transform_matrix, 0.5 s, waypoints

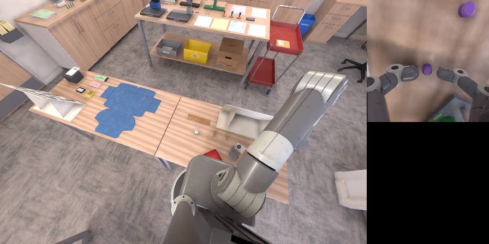R 401 -322 813, -3 0 -100, -99 -16 3, 28, tips 0 -27 158, 30 124 157, 0 25 160, -30 125 157. Base. Camera 2 176 1721, 45 15 -88, 31 -95 0
matrix: 0.163 -0.986 -0.029 0.401 -0.987 -0.163 -0.001 -0.322 -0.004 0.029 -1.000 0.813; gripper: 0.028; thumb: 0.000 -0.027 0.158; index: 0.030 0.124 0.157; middle: 0.000 0.025 0.160; ring: -0.030 0.125 0.157
base: 0.000 0.000 0.000

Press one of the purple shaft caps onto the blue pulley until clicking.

matrix: 0.163 -0.986 -0.026 0.401 -0.987 -0.163 -0.003 -0.321 -0.002 0.026 -1.000 0.805; gripper: 0.014; thumb: 0.000 -0.020 0.158; index: 0.030 0.125 0.157; middle: 0.000 0.016 0.160
